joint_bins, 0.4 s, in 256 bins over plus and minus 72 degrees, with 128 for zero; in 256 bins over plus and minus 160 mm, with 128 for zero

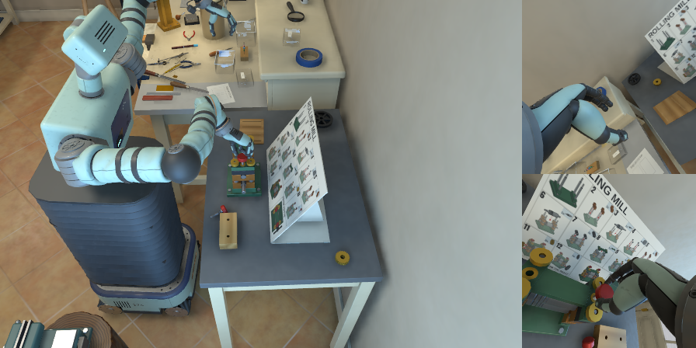R joints 110 41 -87 112 101 -108 147, 492 -25 191, 0 1 -100, 96 -28 0, 15, tips 11 20 104, 14 59 105, 6 38 53. L joints 114 118 -70 123 128 -100 74, 397 394 382, 0 0 -100, -98 -18 0, 48, tips 13 -9 104, 17 -69 106, 4 -70 105. Torso joints 204. Base. Camera 586 -910 1113, -3 66 -75, 100 4 0

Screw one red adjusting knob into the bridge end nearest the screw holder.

128 128 128 128 127 128 127 2 128 128 128 128 128 128 128 128 128 128 128 128 128 128 128 128 153 128 128 128 128 128 128 128 128 128 128 128 128 128
